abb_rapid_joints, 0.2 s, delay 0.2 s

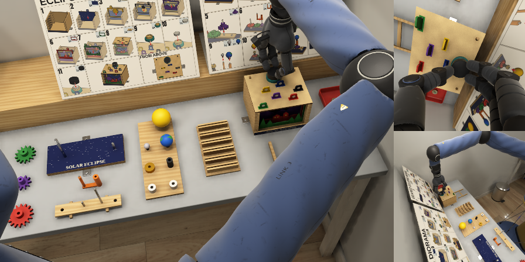R joints 106 21 -107 72 -84 17 88, 932 -142 152, 0 0 -100, 63 78 0, 22, tips 0 -22 176, 15 23 177, -15 22 177. Torso joints 555. Base. Camera 52 -385 1096, 50 30 -81, 44 -90 -6
MoveAbsJ [105.6,21.5,-107.2,71.6,-83.7,16.9,88.0], vmax, fine, tool0;
g_MoveTo 21.9;
Set_thumb [0.0,-22.1,175.6];
Set_index [15.2,22.7,177.2];
Set_middle [-15.2,21.9,177.2];
Set_torso [554.5];
Set_base [0.0,0.0,0.0];

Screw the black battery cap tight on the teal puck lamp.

MoveAbsJ [105.1,21.4,-106.7,71.5,-84.0,16.5,133.5], vmax, fine, tool0;
g_MoveTo 6.9;
Set_thumb [0.0,-19.7,175.1];
Set_index [15.2,20.1,176.7];
Set_middle [-15.2,20.2,176.7];
Set_base [-0.1,0.0,0.0];
